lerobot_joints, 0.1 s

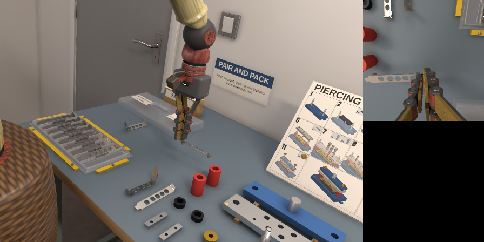R joints 11 10 39 93 -1 38 -18, 546 -106 85, 0 -1 -100, -12 99 -1, 0. Torso joints 243. Base. Camera -69 -593 485, 70 57 -42, 68 -72 16
{"j1.pos": 11.5, "j2.pos": 9.6, "j3.pos": 38.6, "j4.pos": 93.5, "j5.pos": -0.8, "j6.pos": 38.0, "j7.pos": -17.6, "grip.pos": 0, "t1.pos": 243.2, "forward.pos": 0.0, "left.pos": 0.0, "turn_left.pos": 0.0}

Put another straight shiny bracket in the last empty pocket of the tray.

{"j1.pos": 9.1, "j2.pos": 4.4, "j3.pos": 40.4, "j4.pos": 99.4, "j5.pos": -0.4, "j6.pos": 35.2, "j7.pos": 13.0, "grip.pos": 0, "t1.pos": 243.2, "forward.pos": 0.0, "left.pos": 0.1, "turn_left.pos": 0.0}
